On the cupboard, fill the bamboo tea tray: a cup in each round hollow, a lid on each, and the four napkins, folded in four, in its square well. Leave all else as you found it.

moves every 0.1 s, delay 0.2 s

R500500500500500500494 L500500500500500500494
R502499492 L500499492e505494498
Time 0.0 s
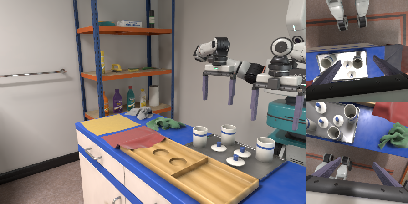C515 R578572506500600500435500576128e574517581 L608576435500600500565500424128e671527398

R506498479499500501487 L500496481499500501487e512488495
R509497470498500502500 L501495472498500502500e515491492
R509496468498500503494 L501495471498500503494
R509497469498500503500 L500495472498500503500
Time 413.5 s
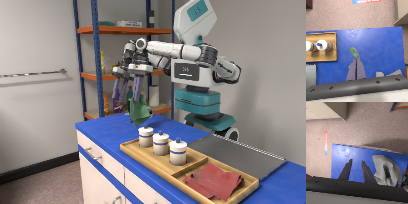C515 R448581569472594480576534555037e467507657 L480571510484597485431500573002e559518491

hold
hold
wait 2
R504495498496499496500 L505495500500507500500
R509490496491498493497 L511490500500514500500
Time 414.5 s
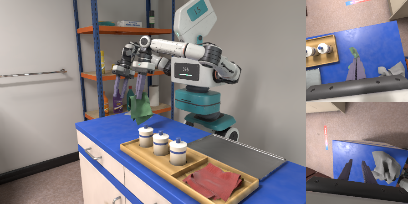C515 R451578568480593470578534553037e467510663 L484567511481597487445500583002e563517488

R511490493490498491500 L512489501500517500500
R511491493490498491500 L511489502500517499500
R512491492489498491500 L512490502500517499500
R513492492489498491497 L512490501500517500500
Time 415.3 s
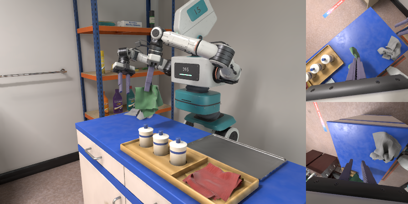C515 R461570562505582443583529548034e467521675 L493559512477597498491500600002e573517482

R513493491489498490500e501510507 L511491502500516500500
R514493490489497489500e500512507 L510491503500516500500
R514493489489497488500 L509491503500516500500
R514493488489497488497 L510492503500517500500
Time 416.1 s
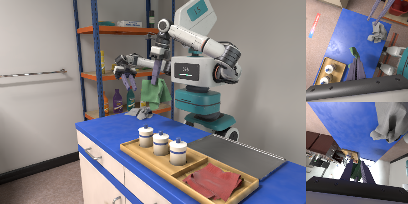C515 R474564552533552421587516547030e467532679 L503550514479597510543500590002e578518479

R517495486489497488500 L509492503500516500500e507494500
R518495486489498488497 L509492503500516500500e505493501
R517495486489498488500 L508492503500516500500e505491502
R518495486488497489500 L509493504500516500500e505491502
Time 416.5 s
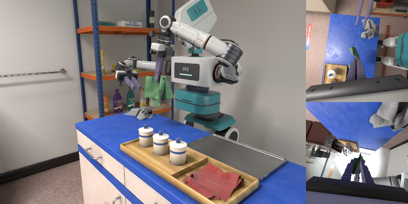C515 R481561546544531416587509549026e465538677 L507546515482597514564500577002e580516479

R518496484488497489500 L509493504500516500500e503493502
R517496485490497489500 L508493503500515500500e502494502
R510498491494499493500 L504496502500510499500e501495502
L501499501e500498501
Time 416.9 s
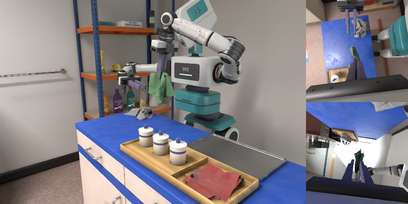C515 R489559540551508414586502551023e462548672 L511543517486597518581500559002e582512480

hold
hold
hold
hold
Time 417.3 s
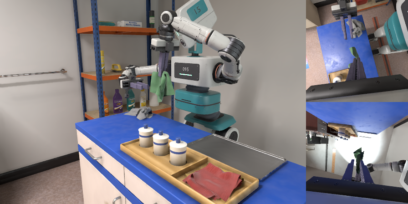C515 R491559538552500415585500552023e462552670 L512542517489597519586500552002e582511481

hold
hold
hold
hold
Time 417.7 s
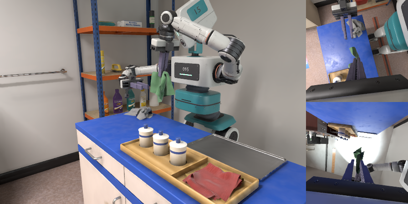C515 R491559538552500415585500552023e462552670 L512542517488597519586500552002e582511480

R504499492500496500500
R507499484500493500500
R508500481500493500500
R508500484499493500500
R509500486499492499500
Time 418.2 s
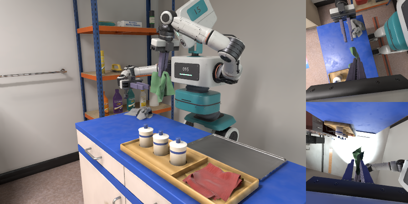C515 R493558533558500418582500558023e460552665 L512542517489597519585500552002e582511481

R509500487500493499500
R509500488500496500500
R509500490
R508500491e499498492
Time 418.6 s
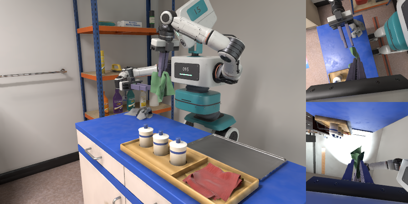C515 R497558527566499425575500566023e458553653 L512542517489597519585500552002e582511481

R509500491e499497493
R508499492
R507500494
R504500496
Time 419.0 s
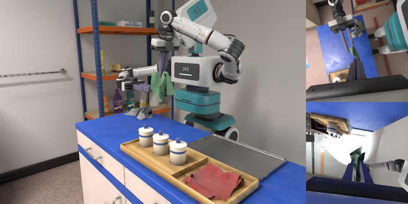C515 R501558523566499425575500566023e457553649 L512542517489597519586500552002e582511481

hold
hold
hold
hold
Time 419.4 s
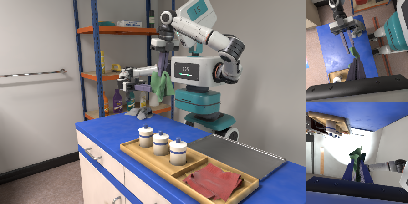C515 R502558521566499425575500566023e457553647 L512542517489597519585500552002e582511480

hold
hold
hold
hold
R500500500500500500477
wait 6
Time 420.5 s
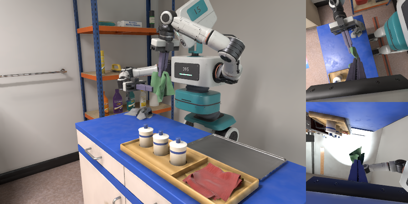C515 R502558521566499425575500566002e457553647 L512542517489597519585500552002e582511480

hold
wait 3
R497489502505500504500 L500492499501499501500
R493479503510500508500 L500484498502498502500
R493475504511500510500 L501481497502497502500
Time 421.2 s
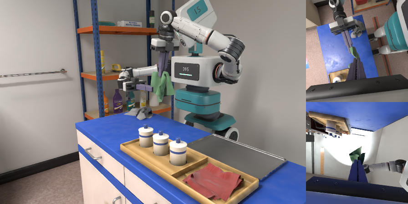C515 R502558521566499425575500566002e457553647 L512542517489597519585500552002e582511480

R493477503511500510500 L501484497502497502500e506491503
R492479503511500510500 L501486497502497502500e508490503
R493479503511500510500 L501486497502497502500e508491503
R493481503511500510500 L501488497503497502500
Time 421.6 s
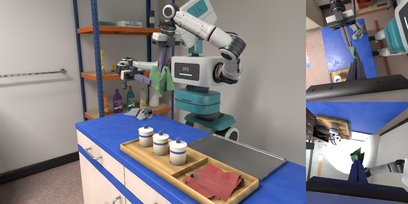C515 R499548523565519427575500566002e457534648 L512535516485596522583500555002e583508481

R493483502511500510500 L502490497503497502510
R493485501510501509500e513465493 L502492497503497502507
R494486502508502509500 L502493497503497502515
R495487502508502509500 L503494498503498502500
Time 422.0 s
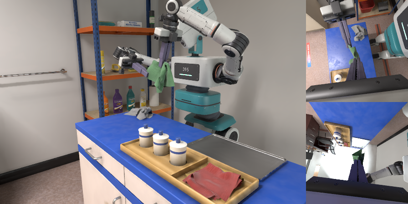C515 R496540524561541432575500566002e461517645 L512530515481595525581501559002e587506482

R496488501508502508500 L502494498503498503514
R496489501508502508500 L502496497503497503500
R496490501508502508500 L503497497504497503509
R495490501508502509500 L503497497504497503500
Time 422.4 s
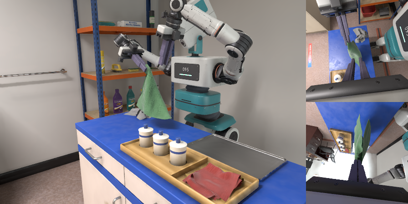C515 R494534525552556436577501564002e467505642 L513527514476593529578501562026e590507480

R495490501508502509500 L503498497504497503500
R494490501508502509500 L503500497505496505500
R494491501508502510500 L502502497506495508500
R494491501508502511500 L502505496507494510500
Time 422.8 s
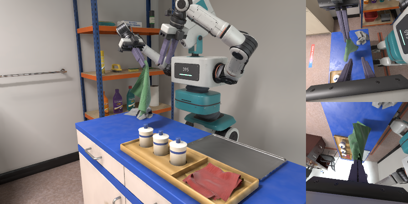C515 R492530525542570443578503562002e473496637 L515526513471590533575501566035e594509478

R494490501508503511500 L502506495508494510500
R493491501508503510500 L502508495508494509500
R493491501508502510500 L502511495507494509500
R493491501508502511500e521486483 L501513495507494510500
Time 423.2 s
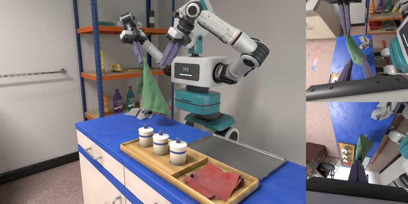C515 R489525526529582451580508560002e480489631 L516527511456581538569503572035e605517474

R493491501508503511500e522487483 L501514495508495510500
R492491501508503511500e521491482 L502516494508495510500
R491492501508503510500e520494480 L501519494507494509500
R492492501508502510500 L500521494507494509500
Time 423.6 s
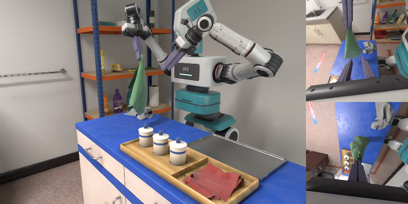C515 R486521527514591461580513558002e489483623 L516533509441569542562504579035e618527471

R491493502508502511500 L500522493507494510500
R491493501508503511500 L501523493508494510500
R491492501508503511500 L501524493508494509500
R490493501508503511500 L501527493507494509500
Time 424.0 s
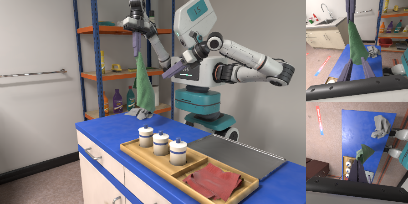C515 R482518527498596473580518557002e497481614 L516542506428555543554504584035e633537474

R491494501507502510500 L501526493506495509500
R495496501505501506500 L500516495504497506500
hold
hold
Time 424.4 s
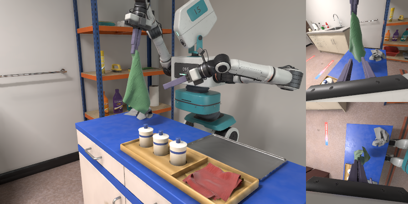C515 R478515528482597484579524557002e505483604 L517553503418539542546501589035e646542479

L500500500
hold
hold
hold
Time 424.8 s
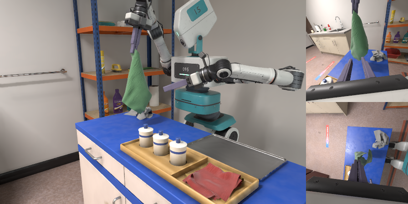C515 R478514528480597486579524557002e506483602 L517554502417537541545501589035e647543480

hold
hold
hold
hold
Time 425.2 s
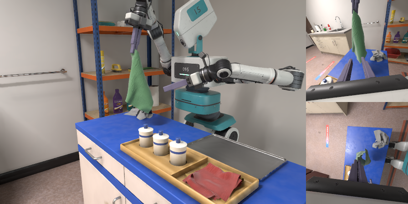C515 R478514528480597486579524557002e506483602 L517554502417537541545501589035e647543480

hold
hold
hold
hold
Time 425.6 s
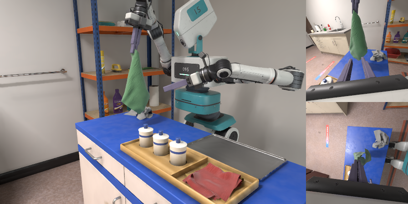C515 R478514528480597486579524557002e506483602 L517554502417537541545501589035e646543480

hold
hold
hold
hold
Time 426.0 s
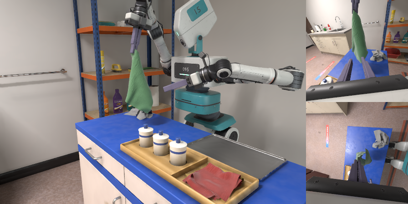C515 R478514528480597486579524557002e506483602 L517554502417537541545501589035e646543480

hold
hold
hold
hold
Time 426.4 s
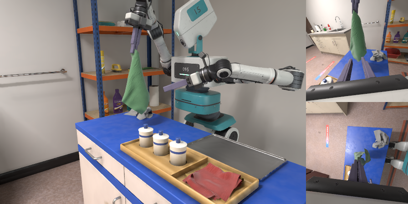C515 R478514528480597486579524557002e506483602 L517554502417537542545501589035e646543480

hold
hold
hold
hold
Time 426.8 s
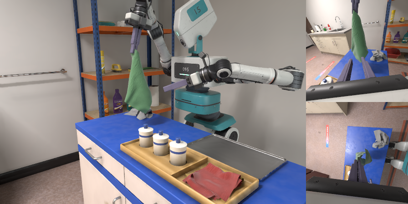C515 R478514528480597486579524557002e506483602 L517554502417537542545501589035e646543480

hold
hold
hold
hold
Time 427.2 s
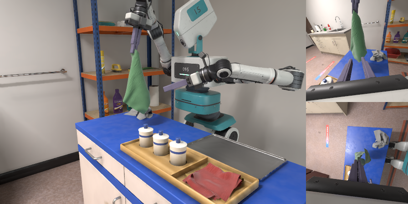C515 R478514528480597486579524557002e506483602 L517554502417537542545501589035e646543480

hold
hold
hold
hold
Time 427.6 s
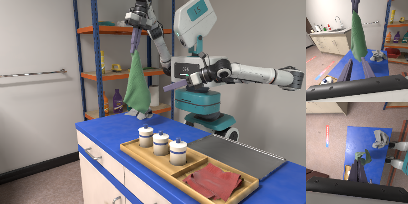C515 R478514528480597486579524557002e506483602 L517554502417537541545501589035e646543480

hold
hold
hold
hold
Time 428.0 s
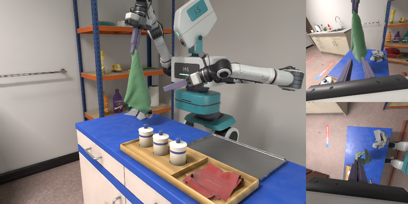C515 R478514528480597486579524557002e506483602 L517554502417537541545501589035e646543480

hold
hold
hold
hold
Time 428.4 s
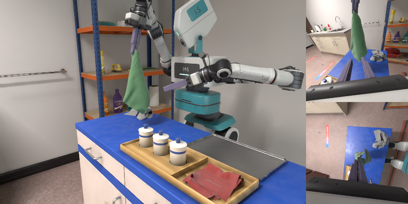C515 R478514528480597486579524557002e506483602 L517554502417537541545501589035e646543480

hold
hold
hold
hold
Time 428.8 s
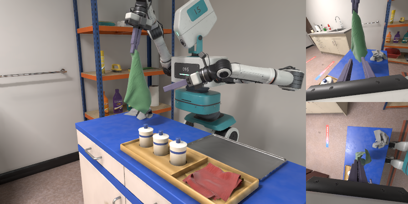C515 R478514528480597486579524557002e506483602 L517554502417537541545501589035e646543480

hold
hold
hold
hold
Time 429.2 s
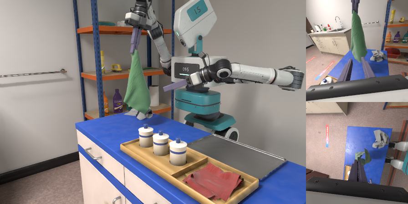C515 R478514528480597486579524557002e506483602 L517554502417537541545501589035e646543480

hold
R500500500498506499500
R500500501497513498500 L500500501500499500500
R500499501497515498500
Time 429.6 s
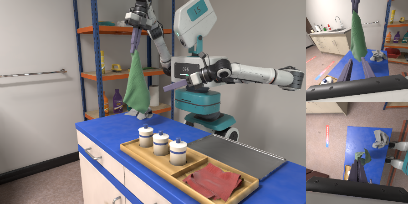C515 R478514528480597486579524557002e506483602 L517554502417537541545501589035e646543480

R500499501498514498500
R500499500498514497500 L499500500501499500500
R500500501497515497500 L499500501
R500500501497515498500
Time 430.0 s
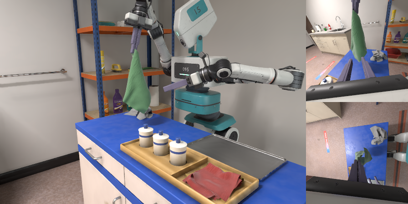C515 R478514528480597486589523539002e506483603 L517555503417537541544501590035e647543480

R500499501497515498500 L500500501500500501500
R501499501497514498500
R500500501498514497500 L500500501500499500500
R500500501498515497500
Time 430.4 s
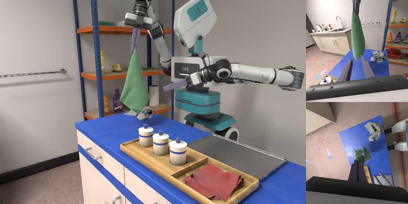C515 R478514529481597487596521517002e507483602 L516554503416536540543500590035e647543480

R500500501497515498500 L499500500
R501499501497514498500 L499500500500499501500
R500499501497514497500 L499500501
R500500500498514497500 L499500501501499500500
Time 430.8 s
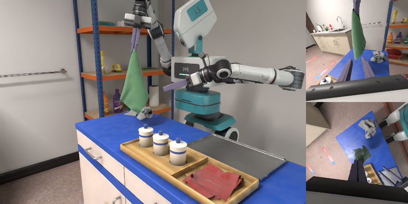C515 R478514529482597487598518494002e507483603 L516554503416536540543500591035e647543480

R500500501498515498500
R500499501497515498500
R500499501497514498500 L500500501
R500500501497514498500 L499500501500499500500
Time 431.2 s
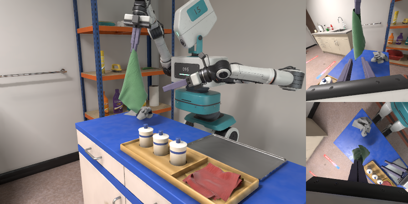C515 R478514529483598487595513472002e507483602 L516554503415535539541500591035e647543480

R501500501498515497500
R501499501498515497500 L500500501500499501500
R500500500497514498500e496502501 L499500501
R500499501497514498500
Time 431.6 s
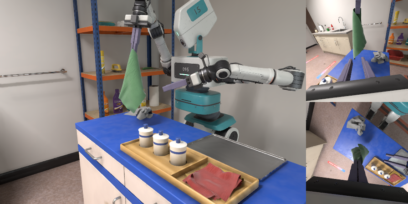C515 R478514530483598487587508452002e507482603 L516554504415535538540500591035e647543480

R500499501497515497500
R501500501497515498500 L500500500500499500500
R500500501498514498500 L499500501
R500499501498514498500
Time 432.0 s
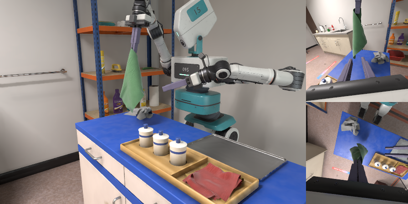C515 R478513530484598486574503433002e506483603 L515554504414535537540500592035e648543480

R500500500497514497500 L499500501501499501500
R501500501497514498500
R501499502498515498500 L500500501
R500499501498515498500 L499500501
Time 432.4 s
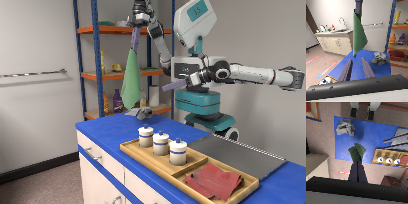C515 R478513530484598486558498419002e506482604 L515554504413534536538500592035e648543480

R500500500498514498500e497501500 L499500501500499500500
R500500501498514498500 L499500501
R500500501498515497500 L499500501
R500499501498515498500 L499501501
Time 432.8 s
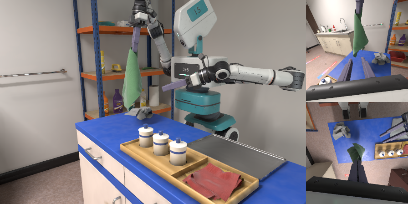C515 R479513531484598486539493408002e506482605 L515554505413534536538499593035e648543480

R501500501498514498500 L499501501500499501500
R501500501498514498500 L499500501
R500499501498515498500 L499500501
R500499500498515498500 L498500501500499500500
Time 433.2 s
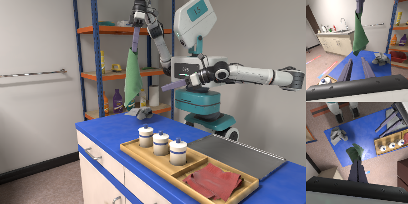C515 R479513531484598487520490403002e506482605 L514555505413533535537500593035e648543480

R501499500498514498500e497500501
R501500501498514498500 L499500501
R500500501498514498500 L498501501
R500500501498515498500 L498501501500499500500
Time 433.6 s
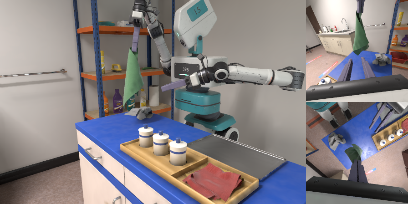C515 R479513532484598487495486401002e506482605 L514555506412533534536500593035e648543480

R500499501498515498500
R500499501497514498500 L499500501500499501500
R500499501497514498500 L498500501
R500500501498515497500 L498501501
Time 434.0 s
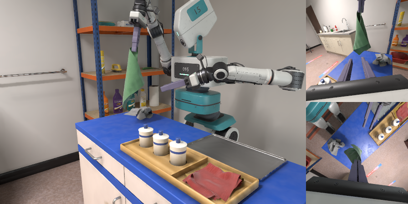C515 R479513532485598487472483405002e506482605 L513555506412533533535500594035e647543480

R501500501498515497500 L499501501
R501500501498514498500e498502500 L499501501500499500500
R500499501498514498500 L498500501
R500500501498515498500 L498500501501499501500
